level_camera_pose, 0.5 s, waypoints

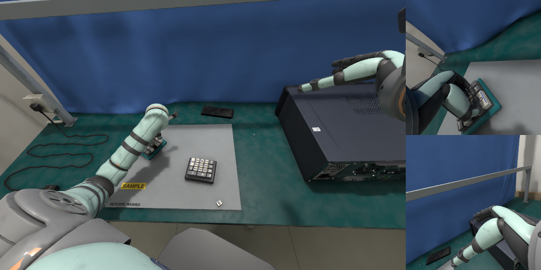R 199 154 246, -45 56 70, 83 -4 56, 81, tips 13 -10 103, 18 89 104, 3 90 105. L -244 532 429, 4 100 -2, 84 -5 -54, 0, tips 15 -29 91, 16 -45 92, 5 -37 62. Base. Camera 594, -5 77 63, 100 6 0
R550539312455556570583496556081t500500500i500500500m500500500 L439633357504600498584495446000t500500500i500500500m500500500 B500500500

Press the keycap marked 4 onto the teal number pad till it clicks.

R550538311455556570583496556081 L439632357504600497583495445000t500498500i499497500
